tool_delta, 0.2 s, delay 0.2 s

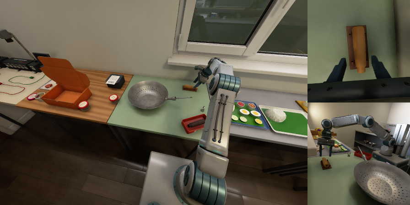R 362 570 707, -26 95 19, 20 -14 97, 56. Base. Camera 635, 0 75 66, 100 0 0

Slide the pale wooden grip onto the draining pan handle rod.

R499504537502500500491 B500500500
